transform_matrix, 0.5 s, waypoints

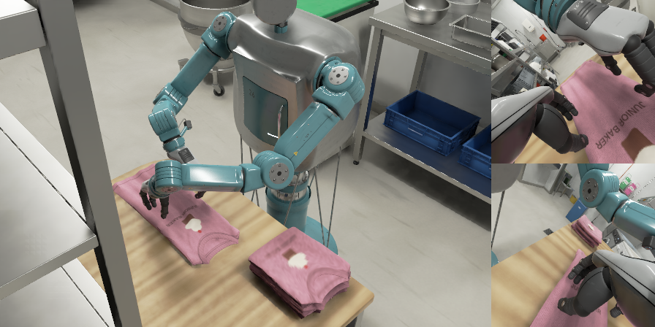R 437 13 854, 0 0 -100, 0 100 0, 40, tips 15 19 124, 21 75 125, 4 75 125. L 569 16 854, 0 0 -100, -1 100 0, 40, tips 15 -20 124, 21 -74 126, 4 -75 125. Base. Camera 1082 957 1848, -52 -58 -62, -74 67 0
right matrix: -1.000 -0.001 0.001 0.437 -0.001 1.000 0.005 0.013 -0.001 0.005 -1.000 0.854; gripper: 0.040; thumb: 0.015 0.019 0.124; index: 0.021 0.075 0.125; middle: 0.004 0.075 0.125
left matrix: -1.000 -0.007 0.000 0.569 -0.007 1.000 -0.001 0.016 0.000 -0.001 -1.000 0.854; gripper: 0.040; thumb: 0.015 -0.020 0.124; index: 0.021 -0.074 0.126; middle: 0.004 -0.075 0.125
base: 0.000 0.000 0.000

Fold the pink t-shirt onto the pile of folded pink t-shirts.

right matrix: -1.000 -0.001 0.000 0.439 -0.001 1.000 0.005 0.009 0.000 0.005 -1.000 0.845; gripper: 0.045; thumb: 0.015 0.016 0.124; index: 0.021 0.077 0.125; middle: 0.004 0.077 0.125
left matrix: -1.000 -0.007 -0.002 0.568 -0.007 1.000 -0.001 0.009 0.002 -0.001 -1.000 0.844; gripper: 0.045; thumb: 0.015 -0.017 0.124; index: 0.021 -0.077 0.126; middle: 0.004 -0.077 0.125
